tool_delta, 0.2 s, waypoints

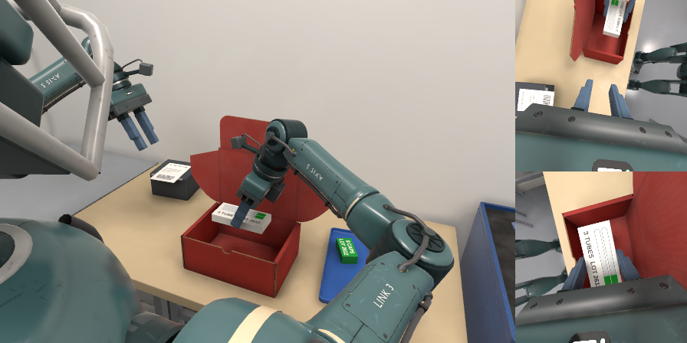R -22 425 662, -38 91 15, 39 1 92, 53. L -240 303 764, 46 87 -18, -38 1 -92, 31. Base. Camera 561, 1 44 90, 100 -2 0

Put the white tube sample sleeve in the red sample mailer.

R497502507500500500498 L500500500 B500500500
